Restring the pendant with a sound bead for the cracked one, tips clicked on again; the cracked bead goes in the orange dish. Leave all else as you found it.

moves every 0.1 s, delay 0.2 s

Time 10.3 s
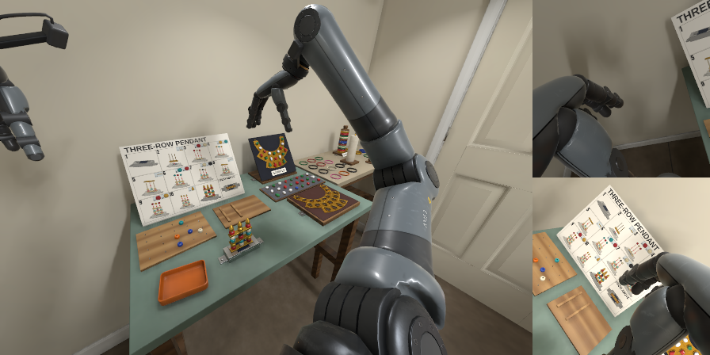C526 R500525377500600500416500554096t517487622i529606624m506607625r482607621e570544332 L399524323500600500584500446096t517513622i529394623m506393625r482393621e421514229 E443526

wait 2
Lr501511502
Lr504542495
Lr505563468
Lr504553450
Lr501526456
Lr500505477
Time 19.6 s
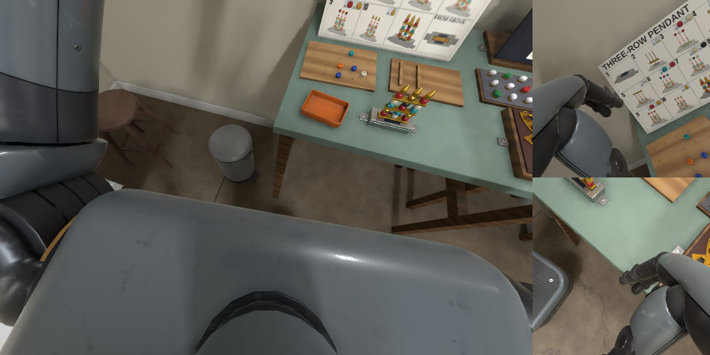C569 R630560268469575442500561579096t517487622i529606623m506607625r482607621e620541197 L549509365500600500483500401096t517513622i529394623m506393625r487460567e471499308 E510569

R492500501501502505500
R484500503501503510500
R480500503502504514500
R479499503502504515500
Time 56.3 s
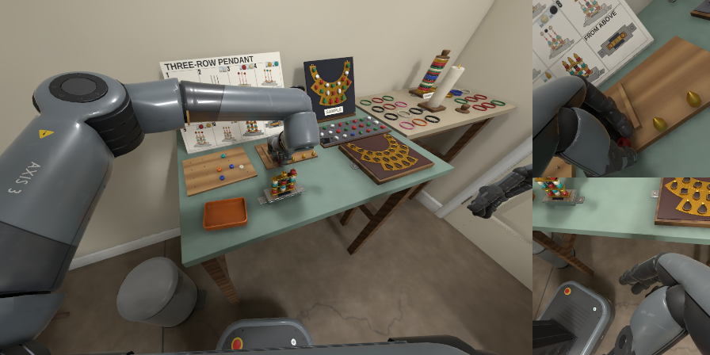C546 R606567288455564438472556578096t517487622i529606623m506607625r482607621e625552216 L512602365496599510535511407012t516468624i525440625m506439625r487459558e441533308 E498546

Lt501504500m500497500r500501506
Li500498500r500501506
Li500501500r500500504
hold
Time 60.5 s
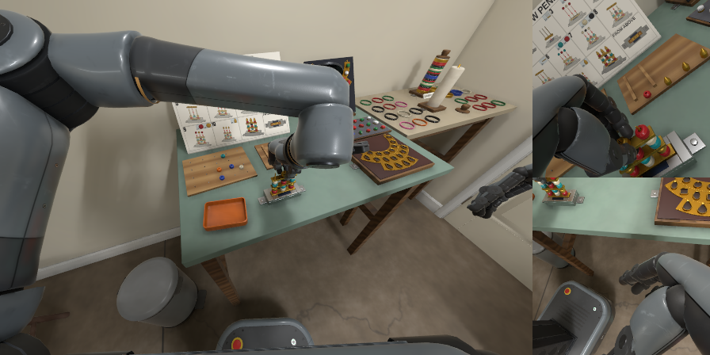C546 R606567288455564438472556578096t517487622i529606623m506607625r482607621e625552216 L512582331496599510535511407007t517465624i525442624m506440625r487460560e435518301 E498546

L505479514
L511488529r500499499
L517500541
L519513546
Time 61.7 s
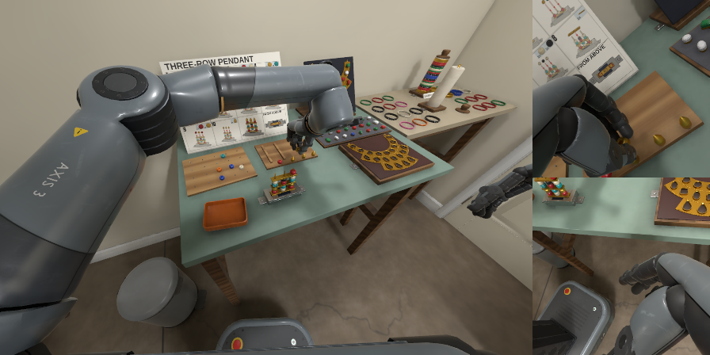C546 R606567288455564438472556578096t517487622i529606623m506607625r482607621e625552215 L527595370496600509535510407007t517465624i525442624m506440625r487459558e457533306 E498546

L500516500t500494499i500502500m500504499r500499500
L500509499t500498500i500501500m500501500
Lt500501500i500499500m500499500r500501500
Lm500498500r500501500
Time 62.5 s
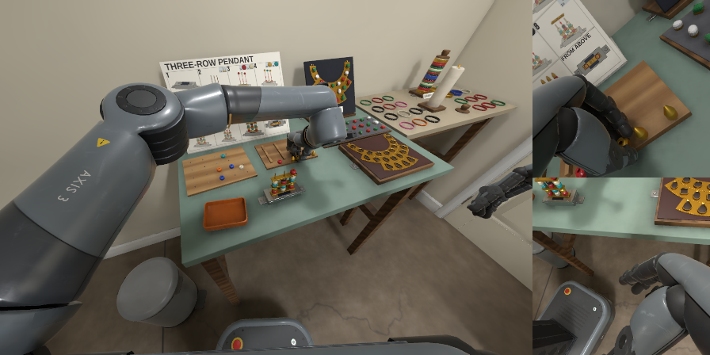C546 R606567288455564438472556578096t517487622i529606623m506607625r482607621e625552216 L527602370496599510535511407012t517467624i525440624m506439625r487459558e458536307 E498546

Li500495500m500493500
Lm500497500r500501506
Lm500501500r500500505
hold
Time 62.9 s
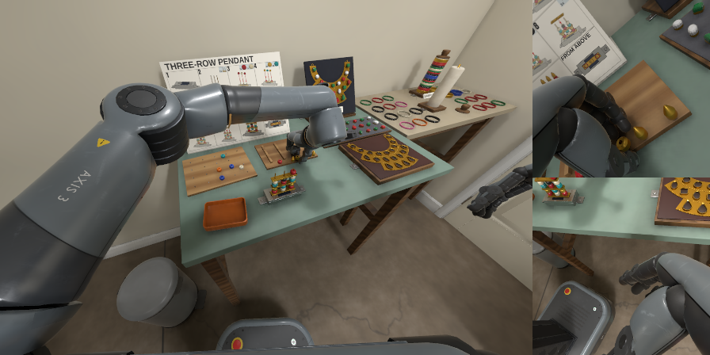C546 R606567288455564438472556578096t517487622i529606623m506607625r482607621e625552216 L527602370496599510535510407025t517473623i525433624m506431625r487460563e458536307 E498546

Lm500502500
hold
hold
L500490500
L500480499
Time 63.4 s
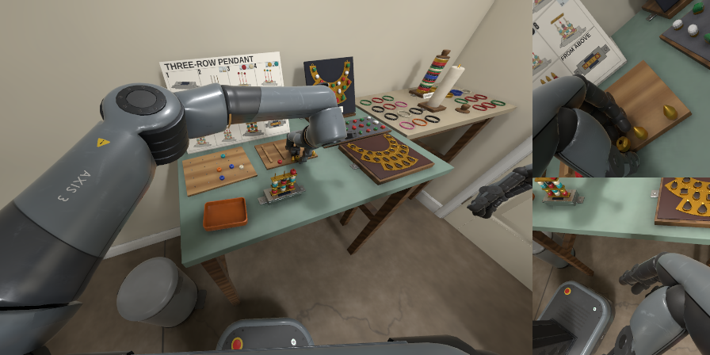C546 R606567288455564438472556578096t517487622i529606623m506607625r482607621e625552216 L527602370496599510535510407024t517473623i525433624m506433624r487460566e458536307 E498546

L498473495
L496472488
L494471476
L491472466
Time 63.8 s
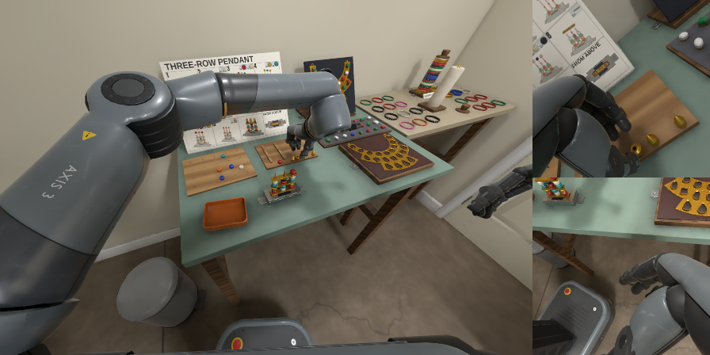C546 R606567288455564438472556578096t517487622i529606623m506607625r482607621e625552216 L527592368496599510535511407024t517473623i525433624m506433624r487460566e455530306 E498546

L490471461
L489471460
L489476459
L489482457
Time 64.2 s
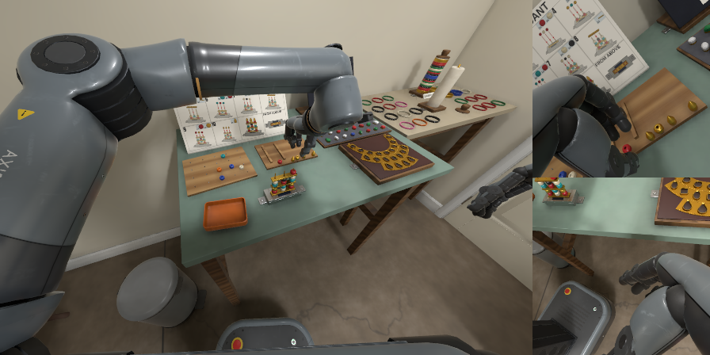C546 R606567288455564438472556578096t517487622i529606623m506607625r482607621e625552216 L523580353497599510535511407024t517473623i525433624m506433624r487460566e447521304 E498546

L489492459
L490501465
L494513479
L499520493
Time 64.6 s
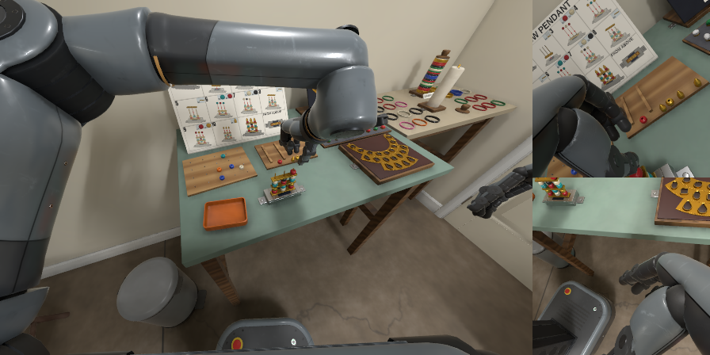C546 R606567288455564438472556578096t517487622i529606623m506607625r482607621e625552216 L518576334497599511535511407024t517473623i525433624m506433624r487460566e441516301 E498546

L501520500
L500515501
L499508500
L499502499
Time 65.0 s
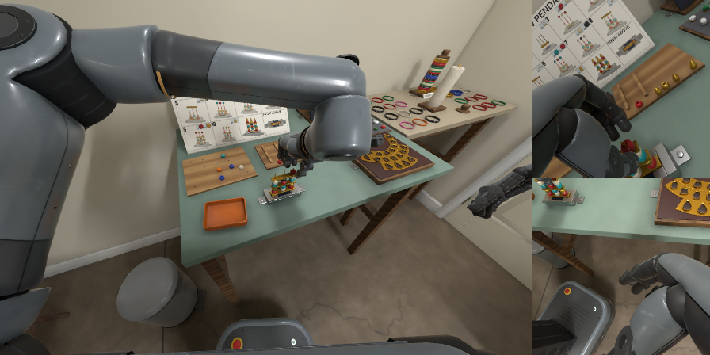C546 R606567288455564438472556578096t517487622i529606623m506607625r482607621e625552215 L518583334496599510535511407024t517473623i525433624m506433624r487460566e441518302 E498546

hold
Lt500499500i500502500m500503500
Lt500497500i500504500m500505500
Lm500505500
Lt500497500i500504500m500505500
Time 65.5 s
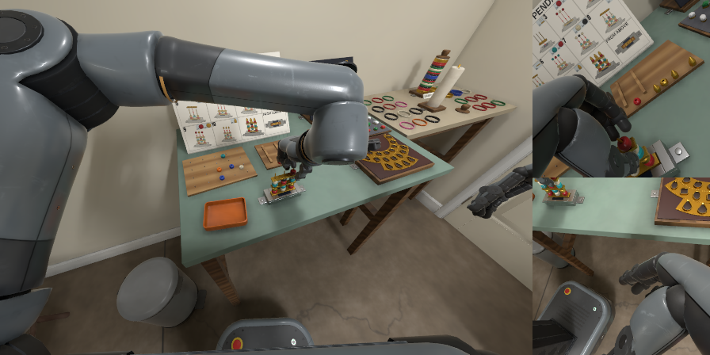C546 R606567288455564438472556578096t517487622i529606623m506607625r482607621e625552216 L518584334496599510535510407022t517473623i525434624m506435625r487460566e441519302 E498546

Lt500497500i500504500m500505500
Li500504500m500505500
Lt500497500i500504500m500505500
Lt500497501i500504500m500500499
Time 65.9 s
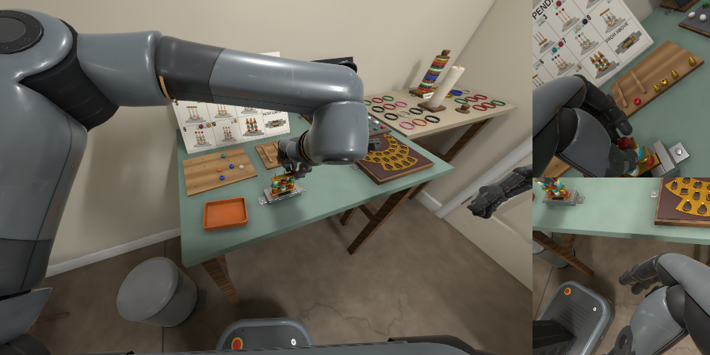C546 R606567288455564438472556578096t517487622i529606623m506607625r482607621e625552216 L518584334496599510535510407013t517469623i525439624m506441625r487460566e441519303 E498546

Lt500497500i500499500m500499499
Lt500499500i500501500m500503499
Lt500496498i500503499m500506499r500500498
Lt500498499m500505499r500500497
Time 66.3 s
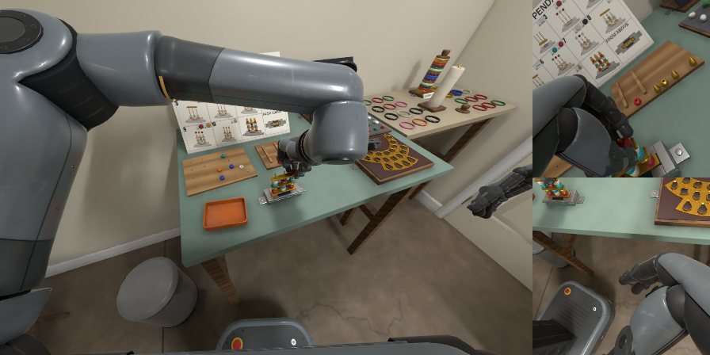C546 R606567288455564438472556578096t517487622i529606623m506607625r482607621e625552216 L518584334496599510535510407010t517467624i525440625m506441624r487460566e441518303 E498546

Lt500496499i500504499m500505499
Lr500500497
Lt500495499r500500497
Lt500494499m500504498
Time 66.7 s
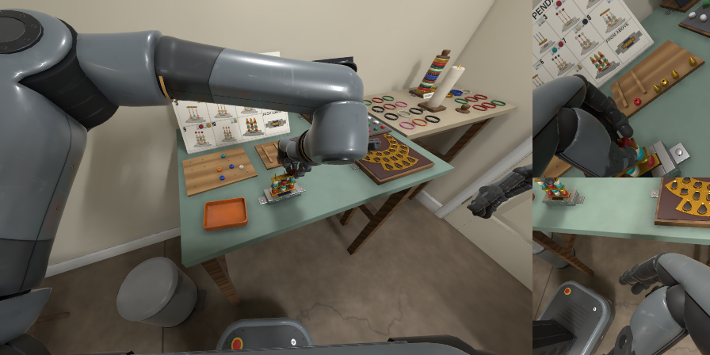C546 R606567288455564438472556578096t517487622i529606623m506607625r482607621e625552216 L518584334496599510535511407009t517467623i525441625m506443625r487460563e441518302 E498546

Lt500494498i500504499r500499497
hold
L501498500r500499498
L501491500m500505498r500499498
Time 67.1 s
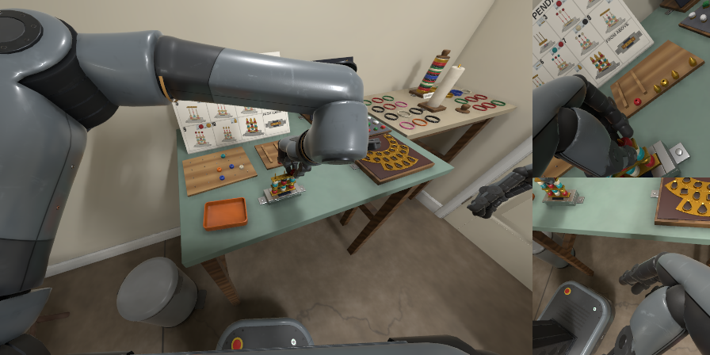C546 R606567288455564438472556578096t517487622i529606623m506607625r482607621e625552216 L518584334496599510535511407008t517467623i525441625m506444625r487459560e441518302 E498546

L501483501
L504478507
L508480516
L515492530
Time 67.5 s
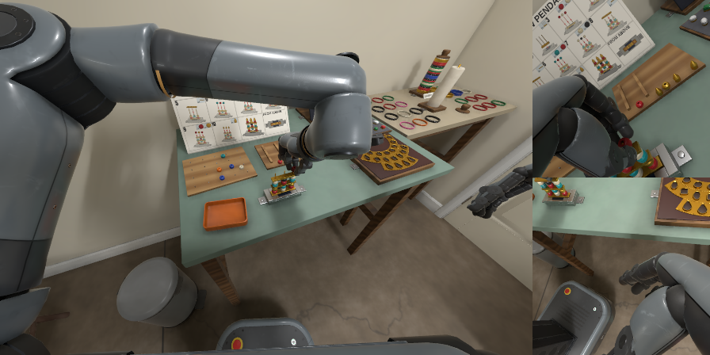C546 R606567288455564438472556578096t517487622i529606623m506607625r482607621e626552216 L518578335496599510535511407007t517467623i524442625m506445625r487458558e441516302 E498546

L520505542
L521517546
L521524545
L520527544
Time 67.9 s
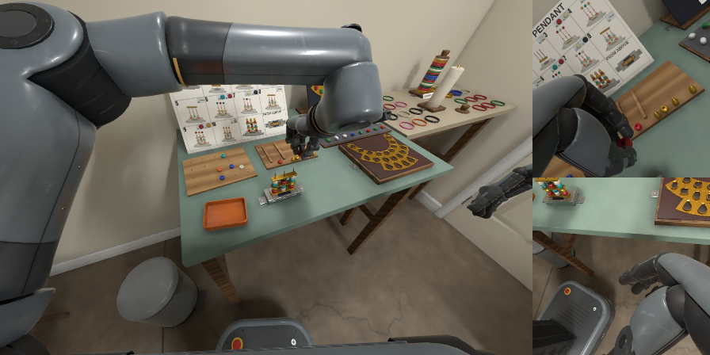C546 R606567288455564438472556578096t517487622i529606623m506607625r482607621e625552216 L525577348496599509535510407007t517467623i524442625m506445625r487458558e450520303 E498546

L519527543
L518526540
L516526534
L510526521
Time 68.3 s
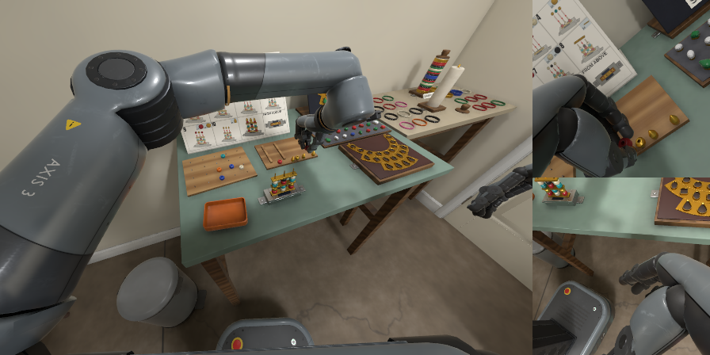C546 R606567288455564438472556578096t517487622i529606623m506607625r482607621e625552216 L534590369496600509535510407007t517467623i524442625m506445625r487458558e464531305 E498546

L504526509
L500522502
L499517500t500496499i500502499m500502499
L500508500t500499500i500501500m500501500
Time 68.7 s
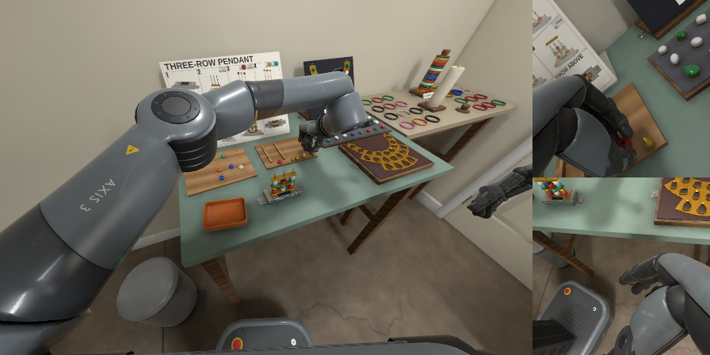C546 R606567288455564438472556578096t517487622i529606623m506607625r482607621e625552216 L537599375496599509535510407007t517467623i524442625m506445625r487458558e470538304 E498546

Lt500501500i500499500m500499500
Lt500501500i500498500m500498500
L500501500t500502500i500498500m500498500
Lt500502500i500497500m500497500
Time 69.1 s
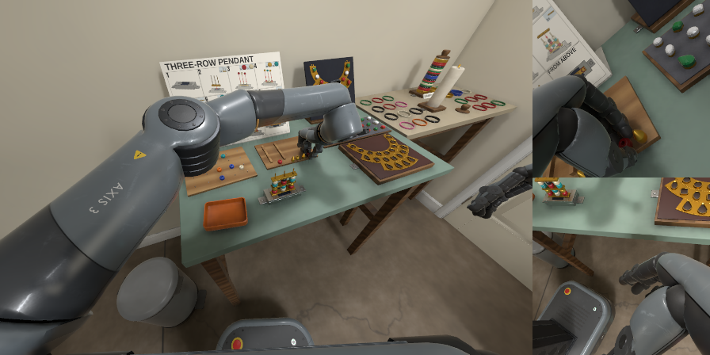C546 R606567288455564438472556578096t517487622i529606623m506607625r482607621e625552216 L537602375496599510535511407009t517468623i525442625m506444625r487458558e470539305 E498546

Lt500507500i501493500m500491500r500501502
Lt500505500i501492500m500487500r500501505
Lt500503500i501495500m500489500r500501505
Lm500496500r500501506
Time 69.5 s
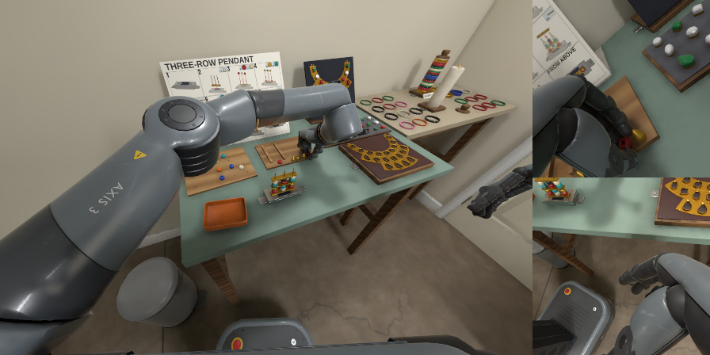C546 R606567288455564438472556578096t517487622i529606623m506607625r482607621e625552216 L537602375496599510535511407019t517472623i525437625m506438624r487459559e470539305 E498546

Lt500499500m500501500
Lr500500503
Lr500500502
hold
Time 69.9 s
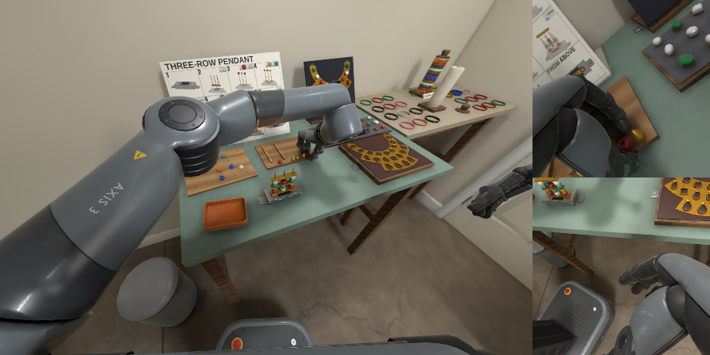C546 R606567288455564438472556578096t517487622i529606623m506607625r482607621e625552216 L537602375496599510535510407025t517474623i525433625m506432624r487460565e470539305 E498546

hold
L500490500
L499479499t500496500i500502500m500502500r500500499
L496473493t500500501i500501500m500501500r500500501
L491473485t500497500i500502500m500501500r500500499
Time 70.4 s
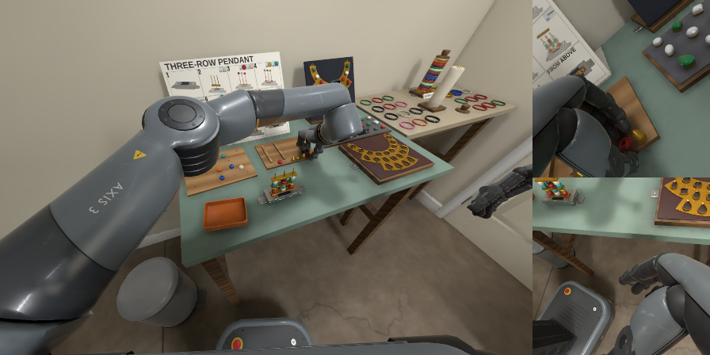C546 R606567288455564438472556578096t517487622i529606623m506607625r482607621e625552215 L537600375496599510535511407024t517473623i525433625m506433624r487460567e470537304 E498546

L484473475499500500500t500502500i500499500r500500501e471480503
L479474466498501500500
L477475461
L476475460498501500500
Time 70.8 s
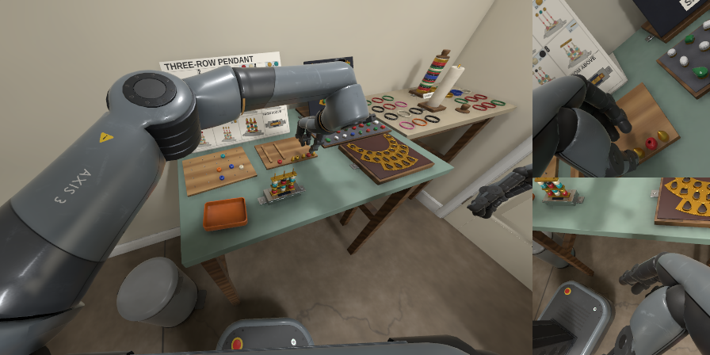C546 R606567288455564438472556578096t517487622i529606623m506607625r482607621e625552216 L532588367497599509535510407021t517472623i525434625m506434624r487460567e458528305 E498546

L476476460498501500500
L476479460498501500500
L475486458497501500500
L475494458497501500500
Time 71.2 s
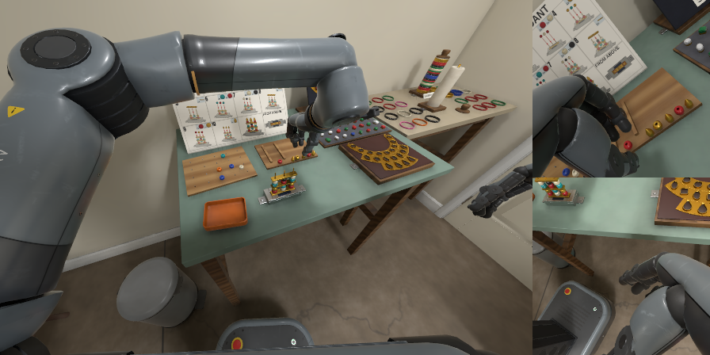C546 R606567288455564438472556578096t517487622i529606623m506607625r482607621e625552216 L522578350497600508533509406023t517473623i525433625m506434624r487460567e443519303 E498546

L479502465
L485510475498500500500
L493518487
L498524496
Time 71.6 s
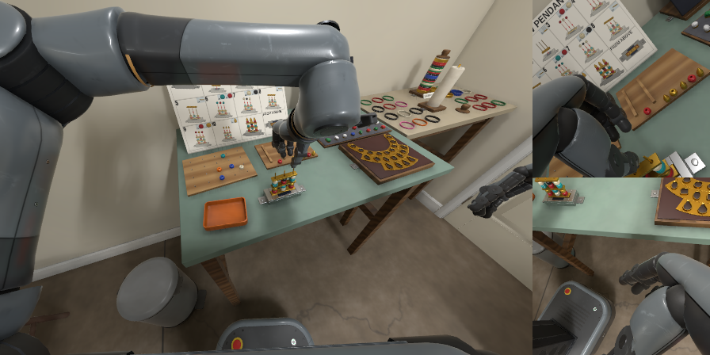C546 R606567288455564438472556578096t517487622i529606623m506607625r482607621e626552216 L513576334498600506532507405023t517473623i525433625m506434624r487460567e433517301 E498546

L500522500
L500515500
L499508499
hold
